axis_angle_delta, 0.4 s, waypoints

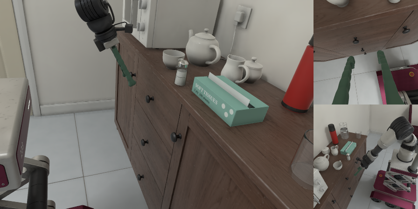R 462 305 786, 47 0 -88, 0 -100 0, 67. Camera 243 -421 1117, 37 78 -50, 92 -37 12

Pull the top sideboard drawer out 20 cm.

position: 4.9 4.9 -7.6; rotation: 0.12 -0.99 -0.01 1.9
